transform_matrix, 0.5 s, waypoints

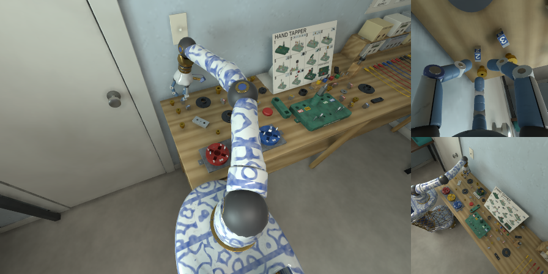R 694 -20 67, 9 19 -98, -61 78 10, 29, tips 0 -23 146, 19 11 146, -20 11 146. Base. Head -22 55. Camera 6 123 674, 53 -21 -82, -37 -93 0
matrix: -0.786 -0.612 0.088 0.694 -0.590 0.785 0.188 -0.020 -0.185 0.096 -0.978 0.067; gripper: 0.029; thumb: 0.000 -0.023 0.146; index: 0.019 0.011 0.146; middle: -0.020 0.011 0.146
base: 0.000 0.000 0.000
head: -0.382 0.959

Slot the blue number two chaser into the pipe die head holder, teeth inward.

matrix: -0.781 -0.624 0.005 0.699 -0.624 0.781 -0.003 -0.019 -0.001 -0.006 -1.000 0.034; index: 0.020 0.012 0.146; middle: -0.020 0.012 0.147
